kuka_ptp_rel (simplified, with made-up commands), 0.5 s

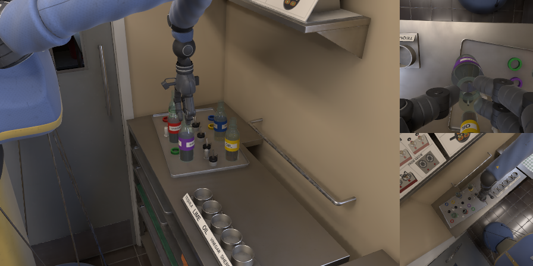R joints 115 30 -126 127 -59 3 92, 591 -121 250, 1 1 -100, 0 100 1, 14, tips 0 -18 176, 15 18 177, -15 20 177. Torso joints 902. Base. Camera 197 -1327 919, 30 81 -50, 94 -35 0

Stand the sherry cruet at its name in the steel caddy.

PTP_REL {A1 3.83, A2 12.90, A3 -6.06, A4 1.54, A5 -1.05, A6 -0.87, A7 -12.50}
GRIP(0.0)
SET_torso({t1 1.6})
